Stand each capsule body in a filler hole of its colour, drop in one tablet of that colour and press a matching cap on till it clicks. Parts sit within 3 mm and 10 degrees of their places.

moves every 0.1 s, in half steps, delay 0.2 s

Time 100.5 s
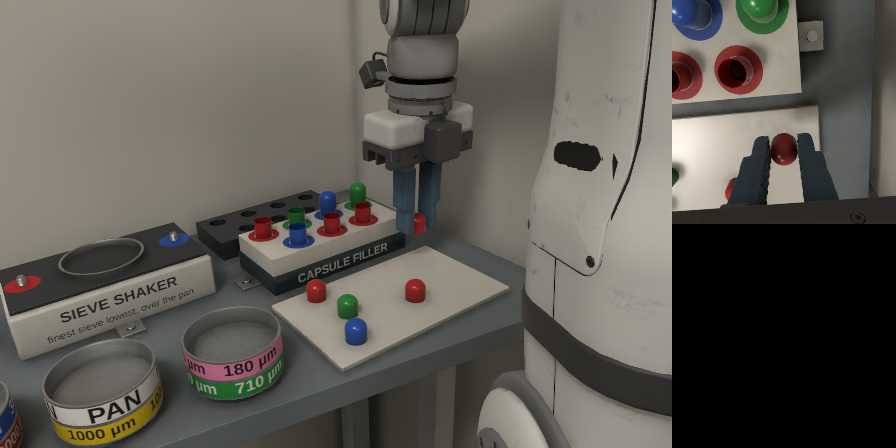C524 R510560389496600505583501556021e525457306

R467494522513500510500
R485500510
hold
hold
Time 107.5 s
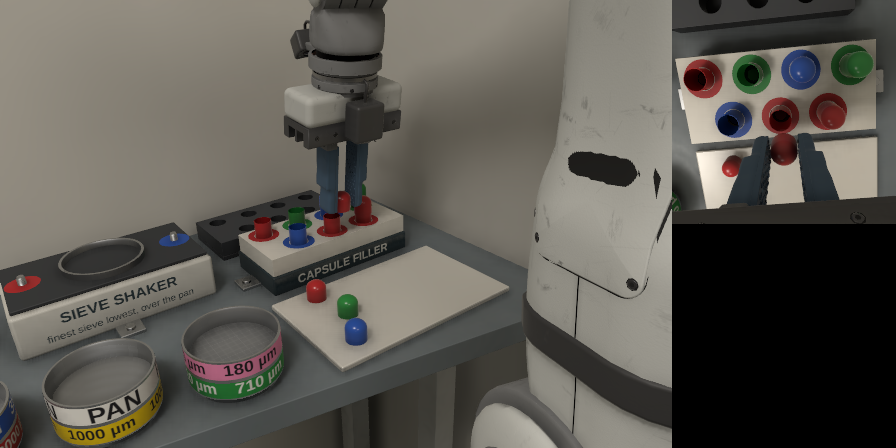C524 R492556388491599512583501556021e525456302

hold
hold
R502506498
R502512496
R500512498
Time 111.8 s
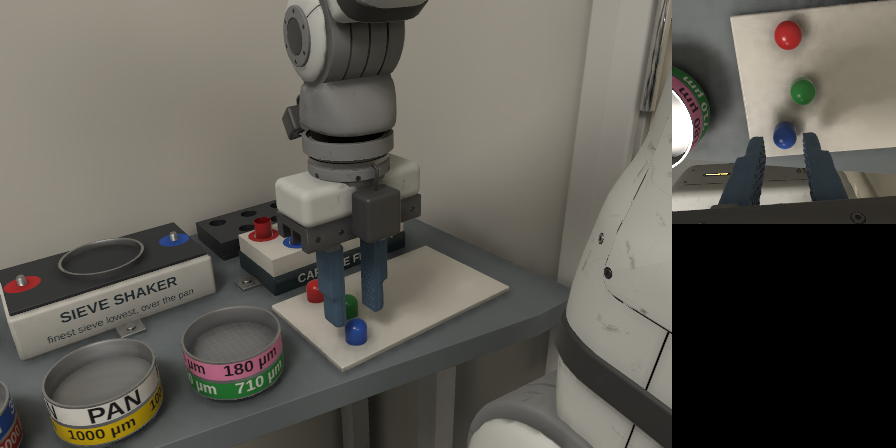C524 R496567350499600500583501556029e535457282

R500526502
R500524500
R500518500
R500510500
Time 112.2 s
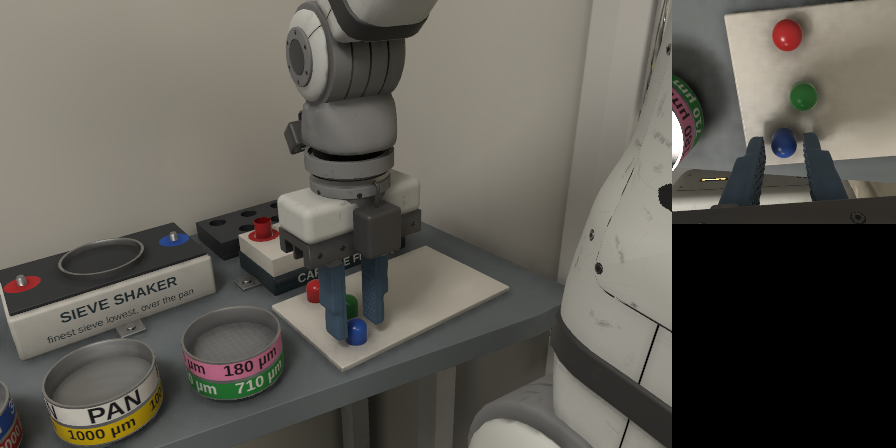C524 R496571350499600499583501556029e533457285

R500504500
hold
R500500500500500500488
hold
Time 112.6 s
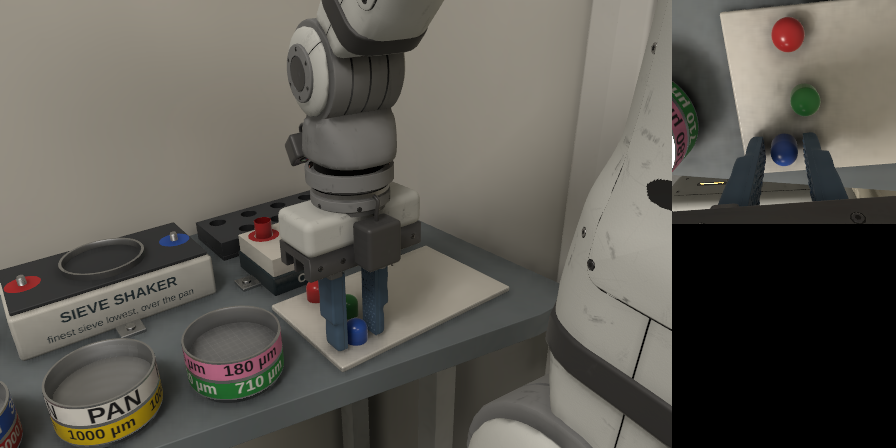C524 R496573350499600499583501556029e532457286

hold
hold
hold
hold
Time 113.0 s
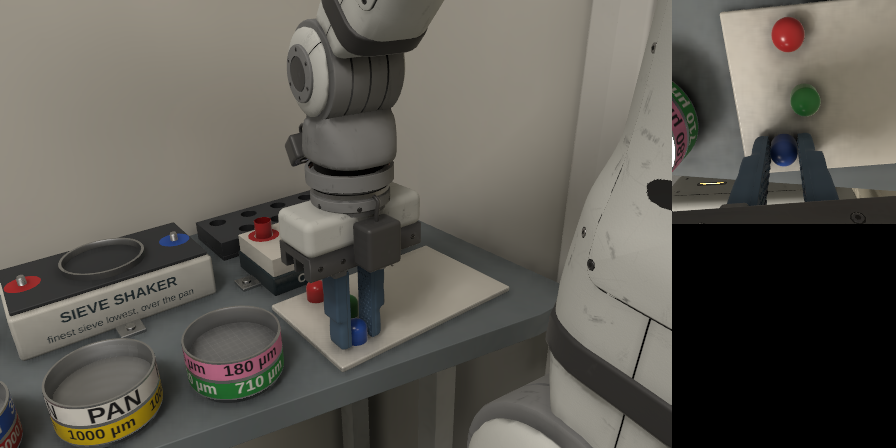C524 R496573350499600499583501556021e532457286

R497478506
R494456517
R482442544504500500500
R469440571506500503500
R459448590509500505500
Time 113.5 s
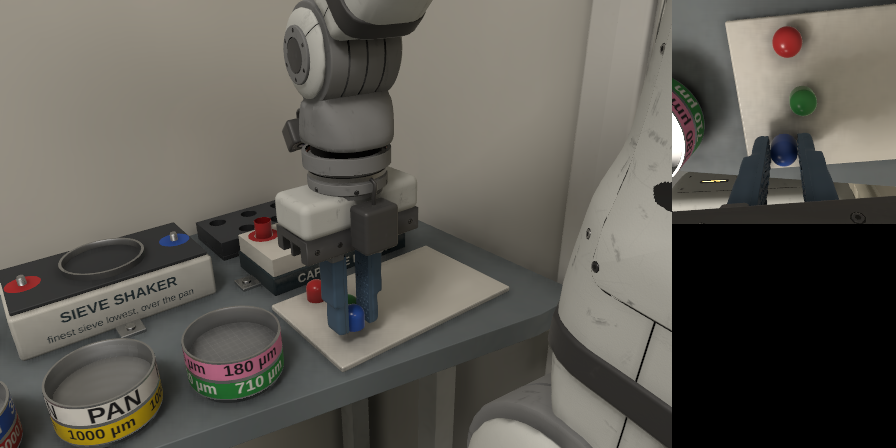C524 R496568351499600500583501556021e533457285

R458458598511500509500
R460472596513500510500
R463484586513500510500
R473500559513500508500
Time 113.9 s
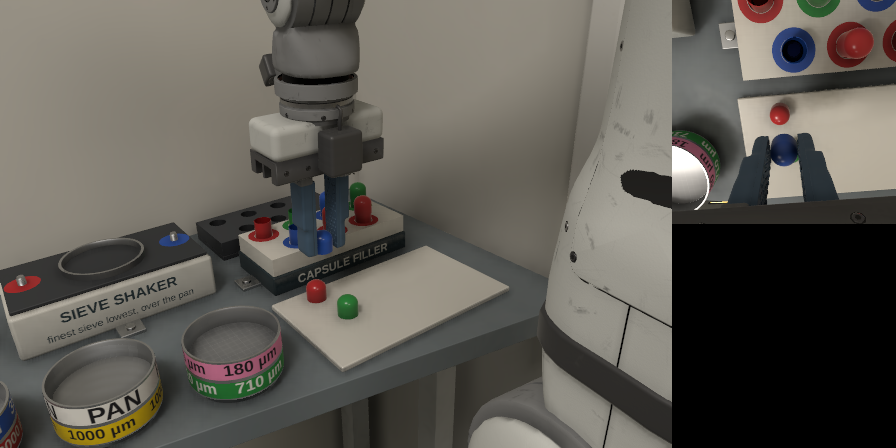C524 R487556371494600506583501556021e527456295

R484510534509500505500
R494510513
hold
hold
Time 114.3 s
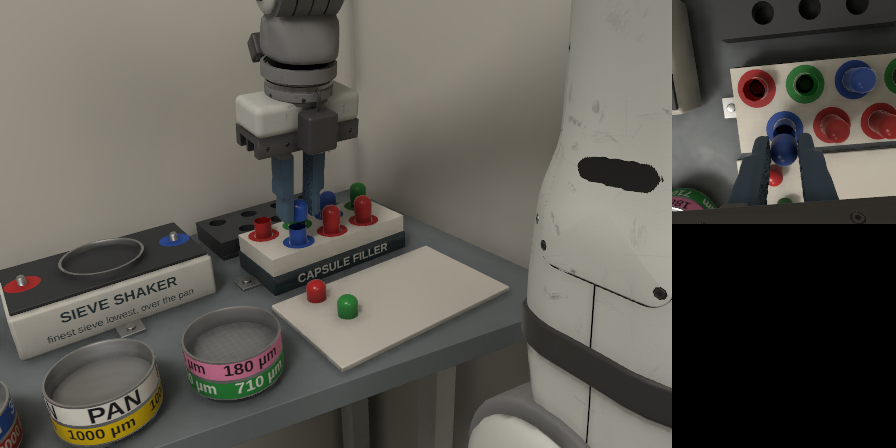C524 R482557383490599514583501556021e524456301

hold
R500504498
R500510496
R500510498
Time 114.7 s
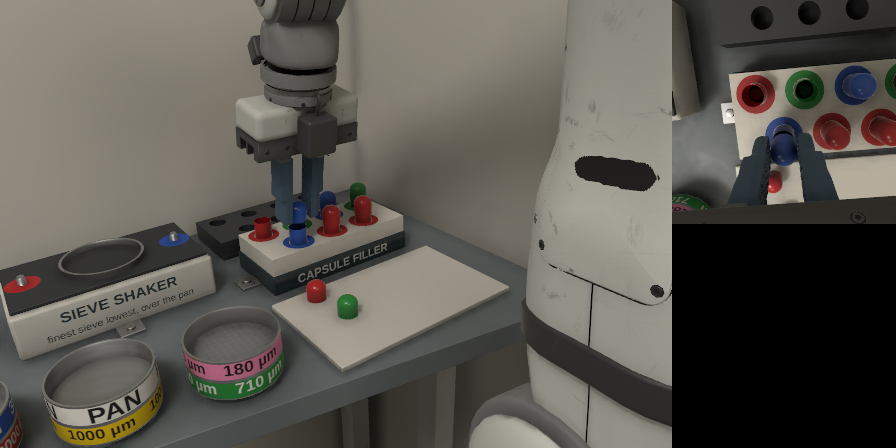C524 R482557383490599514583501556021e525456301

R500510502
R498508502
R498506502
R500506502493500495500
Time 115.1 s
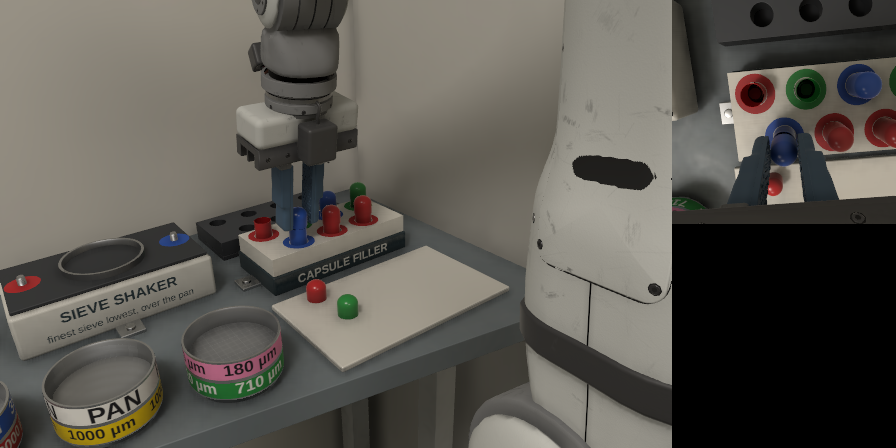C524 R482559383490599514583501556021e524456302

R502506500485500490500
R500506500479500487500
R500504498481500490500
R500504500489500495500
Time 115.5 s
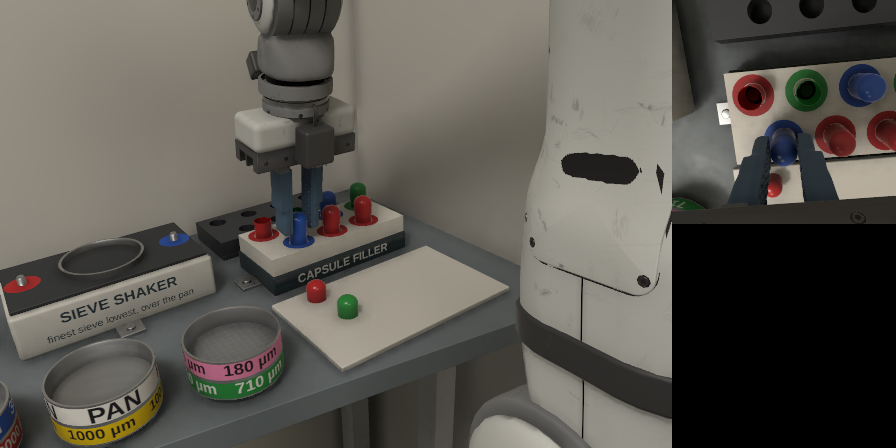C524 R482560383493599509583501556021e522457305

R500502500496500498500
hold
hold
R500498500500500500510
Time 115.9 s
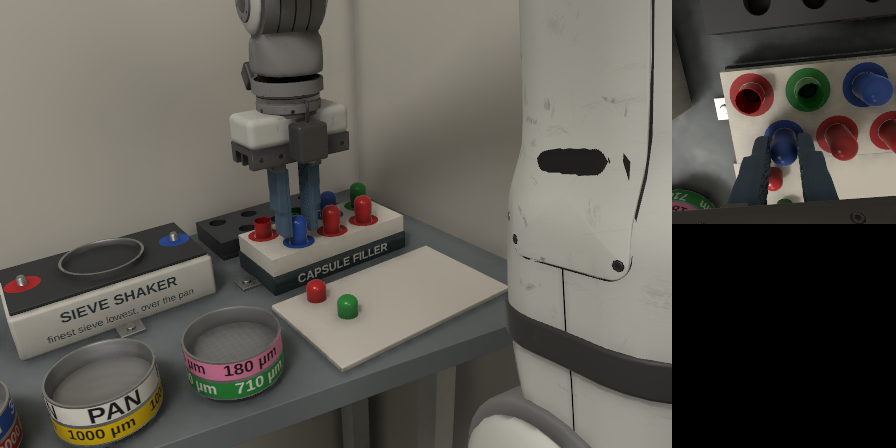C524 R482561383498600500583502556021e520458310

R500498500500500500508
hold
hold
hold
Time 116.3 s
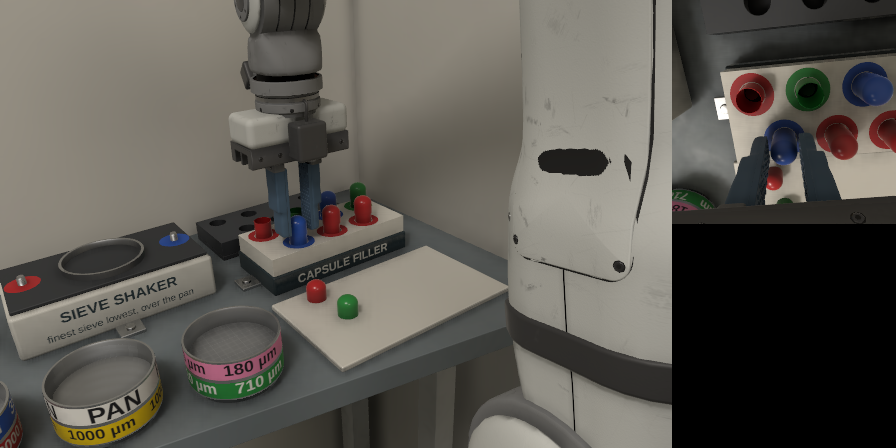C524 R482561383498600500583502556028e520458310

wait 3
R502484498
R502466496
R506460487
R509472473
